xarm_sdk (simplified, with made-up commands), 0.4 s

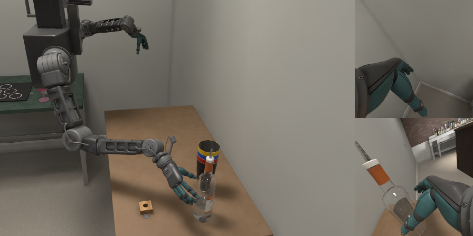R 608 -681 158, 81 -11 -57, -13 -99 0, 96, tips 15 -12 123, 21 104 125, 4 106 126, -13 107 122. L 439 450 335, 13 -4 -99, -55 -84 -4, 96, tips 15 12 123, 21 -106 124, 4 -106 125, -13 -107 122. Base. Camera 387 -1527 956, 14 86 -50, 99 -13 6
right.set_servo_cartesian([608.5, -680.6, 158.2, -179.9, -55.2, -7.5])
right.set_gripper_position(850)
right.move_thumb(14.8, -12.4, 122.9)
right.move_index(21.2, 103.9, 124.8)
right.move_middle(3.8, 105.9, 125.7)
right.move_ring(-12.7, 107.1, 121.7)
left.set_servo_cartesian([439.1, 450.4, 335.2, -177.9, -7.8, -33.4])
left.set_gripper_position(850)
left.move_thumb(15.0, 12.0, 123.1)
left.move_index(21.1, -105.6, 124.2)
left.move_middle(4.0, -106.2, 125.3)
left.move_ring(-12.6, -106.9, 121.5)
base.move(0.0, 0.0, 0.0)

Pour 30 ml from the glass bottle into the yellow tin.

right.set_servo_cartesian([647.8, -684.6, 130.0, -179.9, -55.1, -7.6])
right.move_thumb(14.9, -12.1, 123.1)
right.move_index(21.2, 106.0, 124.6)
right.move_middle(3.7, 106.1, 125.7)
right.move_ring(-12.7, 107.2, 121.7)
left.set_servo_cartesian([438.7, 450.5, 335.1, -178.0, -7.7, -33.4])
base.move(-0.1, 0.1, 0.0)
